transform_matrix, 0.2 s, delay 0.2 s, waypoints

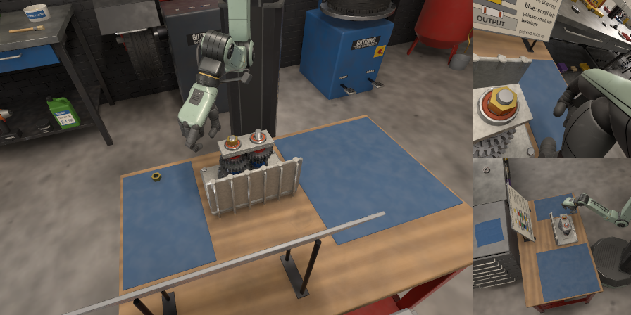R 543 -9 152, -2 0 -100, 93 -36 -2, 22, tips 22 27 129, 23 85 131, 8 52 89, -13 48 80. Base. Camera 1082 241 666, -68 -20 -70, -23 97 -6
matrix: 0.363 0.932 -0.016 0.543 0.932 -0.363 0.001 -0.009 -0.005 -0.015 -1.000 0.152; gripper: 0.022; thumb: 0.022 0.027 0.129; index: 0.023 0.085 0.131; middle: 0.008 0.052 0.089; ring: -0.013 0.048 0.080
base: 0.000 0.000 0.000

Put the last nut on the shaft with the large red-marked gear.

matrix: 0.089 0.996 -0.015 0.559 0.996 -0.089 -0.001 -0.077 -0.002 -0.015 -1.000 0.112; thumb: 0.022 0.028 0.129; middle: 0.008 0.052 0.090
